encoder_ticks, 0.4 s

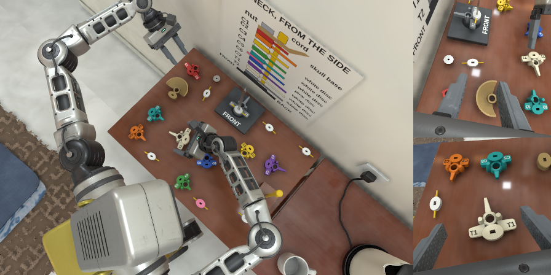R joints 89 2 -104 85 -51 46 -60, 323 181 81, -39 58 -72, 84 54 -1, 100. L joints 102 81 -100 78 133 -83 102, 443 409 187, 19 -66 -73, -96 -27 0, 40. Torso joints 361. Base. Camera 263 -67 1117, 12 19 -97, 86 -52 0
3057,2073,861,3013,1468,2575,1364,100,3211,2964,914,2937,3567,1105,3205,40,361,0,0,2048

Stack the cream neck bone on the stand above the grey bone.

3014,2049,873,2961,1472,2591,1310,100,3210,2964,914,2936,3568,1105,3204,40,361,0,0,2048
